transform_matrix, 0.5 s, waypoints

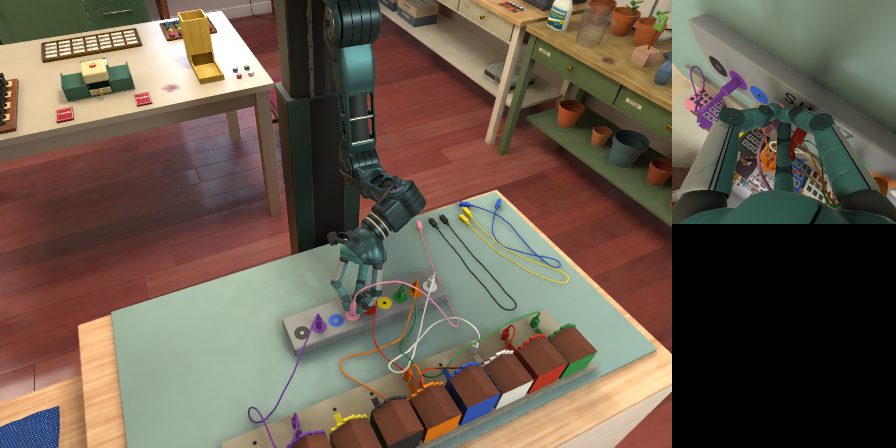R 497 -175 898, 49 -39 -78, 25 92 -31, 0, tips 0 -12 151, 0 0 150, -12 7 151. Base. Camera 1028 -444 1708, -66 28 -70, 39 92 0
matrix: -0.834 0.251 0.492 0.497 0.043 0.918 -0.395 -0.175 -0.550 -0.308 -0.776 0.898; gripper: 0.000; thumb: 0.000 -0.012 0.151; index: 0.000 0.000 0.150; middle: -0.012 0.007 0.151
base: 0.000 0.000 0.000

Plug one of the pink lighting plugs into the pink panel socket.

matrix: -0.841 0.246 0.482 0.499 0.046 0.920 -0.389 -0.176 -0.539 -0.305 -0.785 0.901; gripper: 0.018; thumb: 0.000 0.009 0.140; index: -0.021 -0.013 0.130; middle: 0.015 -0.009 0.132
